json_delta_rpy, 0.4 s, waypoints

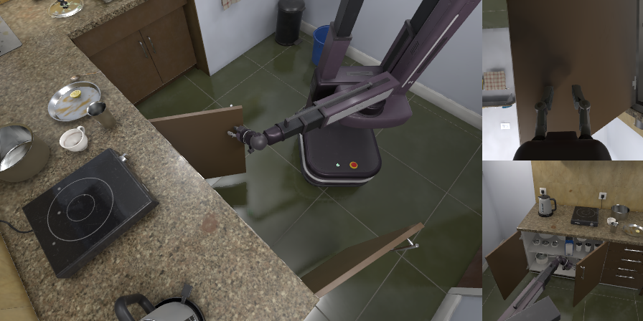R 220 -686 216, -61 -64 -47, 72 -69 0, 28. Camera 873 -586 1171, -46 -5 -89, -3 100 -4

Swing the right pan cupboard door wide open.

{"arm": {"position": {"x": -93.6, "y": -21.9, "z": 0.1}, "rotation": {"roll": -0.1, "pitch": 0.1, "yaw": 3.8}}}
